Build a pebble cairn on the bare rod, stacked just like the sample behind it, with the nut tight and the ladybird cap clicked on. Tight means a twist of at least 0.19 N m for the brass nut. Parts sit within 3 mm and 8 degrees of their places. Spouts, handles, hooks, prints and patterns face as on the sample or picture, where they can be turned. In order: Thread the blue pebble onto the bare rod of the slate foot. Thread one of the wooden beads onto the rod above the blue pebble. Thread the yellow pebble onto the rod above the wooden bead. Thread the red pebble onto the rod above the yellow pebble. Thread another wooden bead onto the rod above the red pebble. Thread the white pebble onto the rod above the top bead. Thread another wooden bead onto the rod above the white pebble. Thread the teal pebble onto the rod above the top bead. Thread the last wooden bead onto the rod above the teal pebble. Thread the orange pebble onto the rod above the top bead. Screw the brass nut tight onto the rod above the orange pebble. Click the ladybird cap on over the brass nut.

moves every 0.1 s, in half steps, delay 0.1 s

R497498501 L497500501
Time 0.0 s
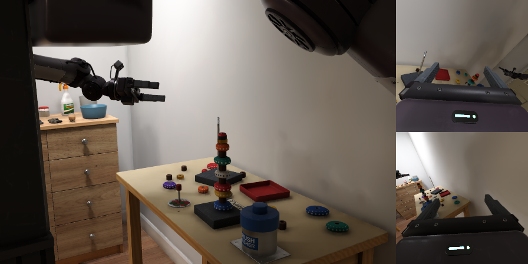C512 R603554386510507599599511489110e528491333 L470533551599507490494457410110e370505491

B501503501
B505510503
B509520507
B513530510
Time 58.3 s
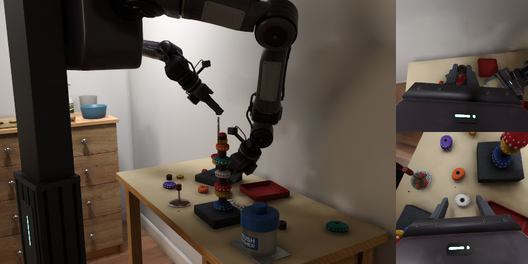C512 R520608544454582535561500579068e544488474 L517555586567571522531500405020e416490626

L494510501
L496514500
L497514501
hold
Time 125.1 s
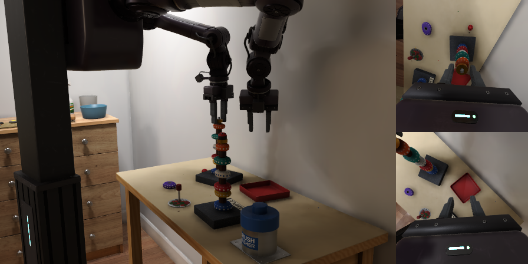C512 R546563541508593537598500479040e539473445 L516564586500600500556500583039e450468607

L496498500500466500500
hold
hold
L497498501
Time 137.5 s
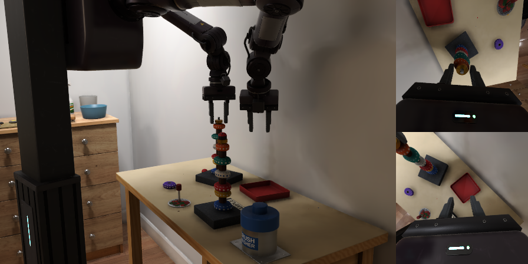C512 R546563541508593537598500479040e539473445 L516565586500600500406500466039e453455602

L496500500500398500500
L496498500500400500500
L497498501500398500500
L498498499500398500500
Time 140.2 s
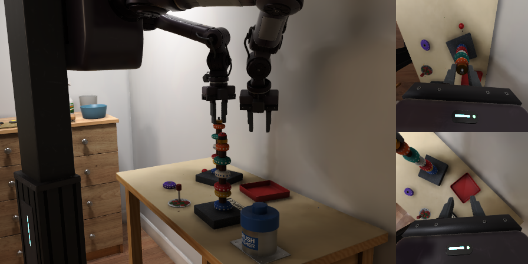C512 R546563541508593537598500479040e539473445 L516565586500600500592500539025e450469607

L497498501498504499500
L497500501498524499500
L497500501500548500500
L497500501500574500500
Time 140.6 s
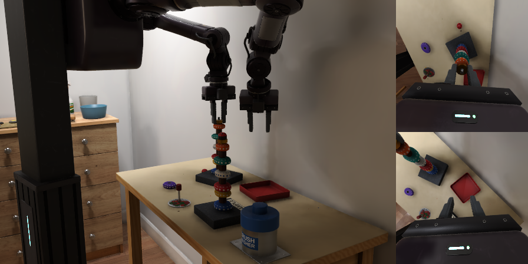C512 R546563541508593537598500479040e539473445 L516565586500600500598500521025e450468607

L497502501500592500500e511476486
L497502501501598498500
L496504500501600498500
L496504500501602498500
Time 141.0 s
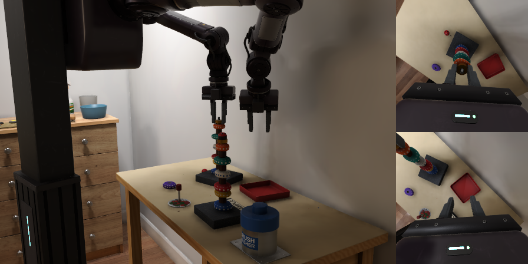C512 R546563541508593537598500479040e539473445 L516565586500600500587500450025e452462605

L496506500501602498500e513474480
L496506500501602498500
L496506500498602499500
L496508500498602499500e505496491
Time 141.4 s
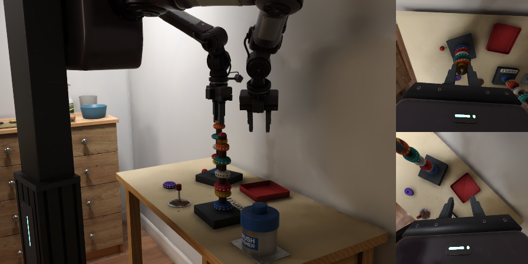C512 R546563541508593537598500479040e539473445 L516565586500600500527500404025e454455601

L496508500498602499500e504510498
L496510500498600499500e502512501
L496510500498600499500e503512499
L496512500498602499500e504510498
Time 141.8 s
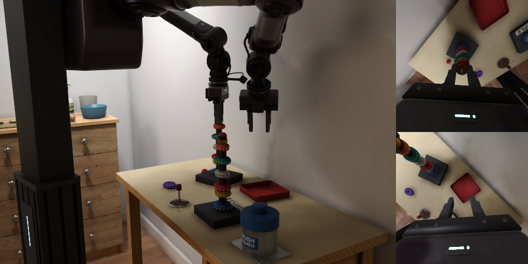C512 R546563541508593537598500479040e539473445 L516565586500600501453500412025e454455601

L496512500498600499500e504510498
L496512500498584499500e502512501
L496512500498562499500e502512501
L496512500500534500500e503512499
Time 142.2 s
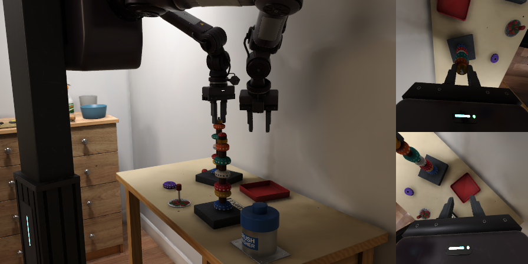C512 R546563541508593537598500479040e539473445 L516565586500600500410500456025e453455601

L496512500500512500500
hold
hold
L496512500500518500500
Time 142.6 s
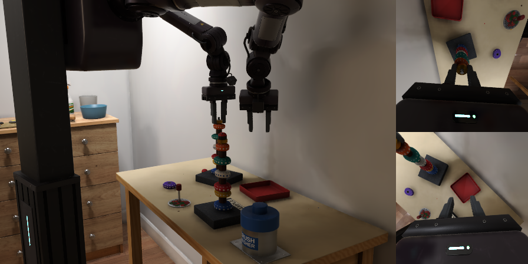C512 R546563541508593537598500479040e539473445 L516565586500600500408500460025e453455602

L496512500500534500500e505508496
L496512500500550500500e503510499
L496512500500560500500
L496512500500554500500
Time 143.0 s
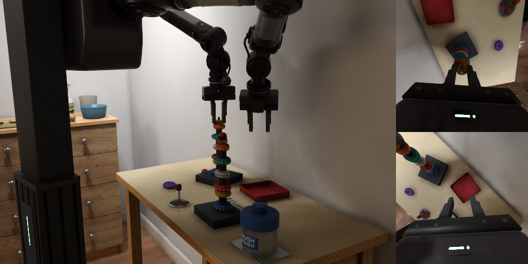C512 R546563541508593537598500479040e539473445 L516565586500600500400500498025e454454601

L496512500500540500500
L496512500500524500500
hold
hold
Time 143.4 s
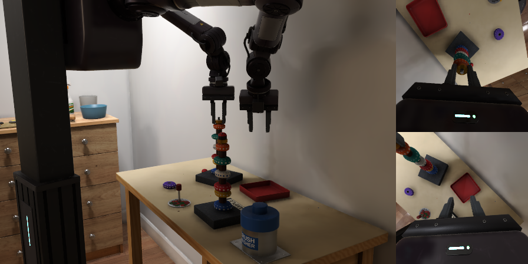C512 R546563541508593537598500479040e539473445 L516565586500600500401500511025e454453600

L496506500
L496500500500502500519
L496498500
hold
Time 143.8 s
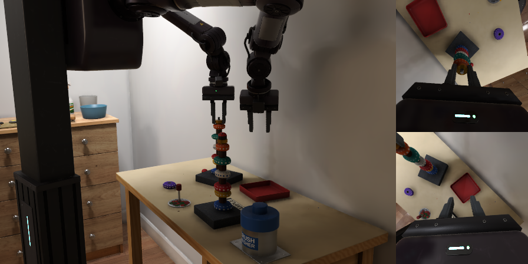C512 R546563541508593537598500479040e539473445 L516565586500600500401500511025e454453600

hold
hold
hold
hold
hold
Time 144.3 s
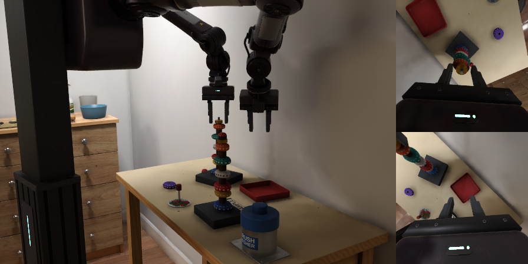C512 R546563541508593537598500479040e539473445 L516565586500600500401500512044e454452600

L498480499
L496460500
L494448501500496500500
L492450505500492500500
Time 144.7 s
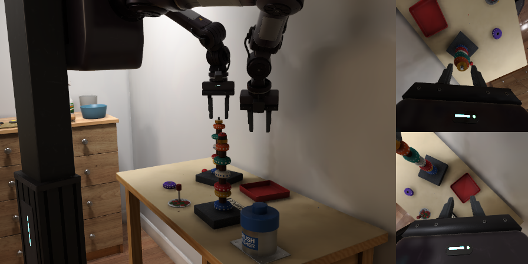C512 R546563541508593537598500479040e539473445 L516558586500600500401500511044e452448601

L491466511500484500500
L488482516500474500500
L486492519500468500500
L483496520500464500500
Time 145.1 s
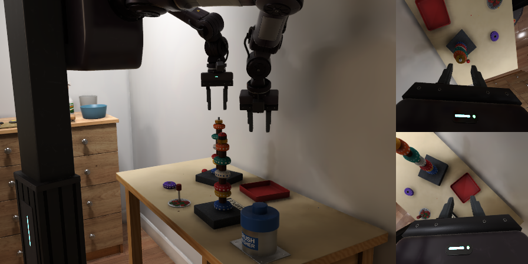C512 R546563541508593537598500479040e539473445 L514553589500600500400500493044e449446604

L482496522500464500500
L482498522500464500500
L482504522500462500500
L483514520500462500500
